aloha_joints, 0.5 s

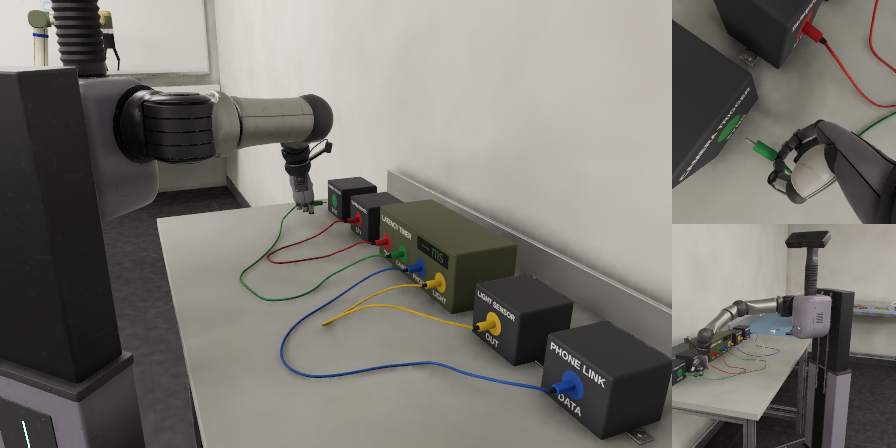R joints 88 22 72 64 88 66 15, 633 -82 857, 65 27 -71, -59 -41 -70, 0, tips 14 30 90, 16 44 92, 6 38 53, -8 35 47. Torso joints 784. Base. Camera -582 -709 1292, 86 39 -33, 41 -91 -1
[1.530, 0.384, 1.248, 1.110, 1.540, 1.149, 0.257, 0.00, 0.014, 0.030, 0.090, 0.016, 0.044, 0.092, 0.006, 0.038, 0.053, -0.008, 0.035, 0.047, 0.784, 0.000, 0.000, 0.000]

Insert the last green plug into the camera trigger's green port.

[1.526, 0.381, 1.251, 1.062, 1.544, 1.143, 0.223, 0.00, 0.016, 0.041, 0.084, 0.018, 0.034, 0.085, 0.006, 0.038, 0.053, -0.008, 0.035, 0.047, 0.784, 0.000, 0.000, 0.000]
